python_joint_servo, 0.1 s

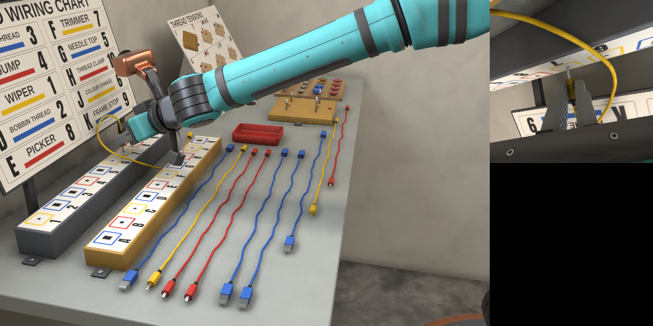R joints -6 7 107 -67 19 76, 888 13 84, 83 -22 -51, 26 97 0, 11. Base. Camera 359 843 455, 28 -87 -41, -95 -31 0
arm.servo_j([-0.098, 0.131, 1.861, -1.166, 0.337, 1.329])
arm.gripper.move(0.011)
base.move(0.000, 0.000, 0.000)

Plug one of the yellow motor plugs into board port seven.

arm.servo_j([-0.098, 0.137, 1.872, -1.210, 0.331, 1.376])
arm.gripper.move(0.000)
